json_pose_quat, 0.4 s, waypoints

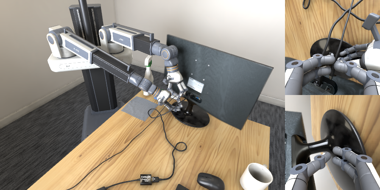R 580 503 40, 45 76 -47, -18 -44 -88, 3, tips 0 -12 145, 12 9 146, -12 6 145. L 600 477 137, 32 18 -93, -82 -44 -37, 0, tips 0 11 129, 12 -4 130, -12 -9 130. Camera 1268 141 680, -79 16 -59, 20 98 -1
{"right": {"position": [0.580, 0.503, 0.040], "rotation": [0.493, -0.833, 0.198, -0.155], "gripper": 0.003, "thumb": [0.000, -0.012, 0.145], "index": [0.012, 0.009, 0.146], "middle": [-0.012, 0.006, 0.145]}, "left": {"position": [0.600, 0.477, 0.137], "rotation": [0.164, -0.844, 0.503, -0.091], "gripper": 0.000, "thumb": [0.000, 0.011, 0.129], "index": [0.012, -0.004, 0.130], "middle": [-0.012, -0.009, 0.130]}}

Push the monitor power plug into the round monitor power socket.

{"right": {"position": [0.580, 0.504, 0.024], "gripper": 0.007, "thumb": [0.000, -0.012, 0.146], "index": [0.012, 0.013, 0.147], "middle": [-0.012, 0.014, 0.147]}, "left": {"thumb": [0.000, 0.001, 0.122], "index": [0.012, 0.004, 0.126], "middle": [-0.012, -0.001, 0.126]}}
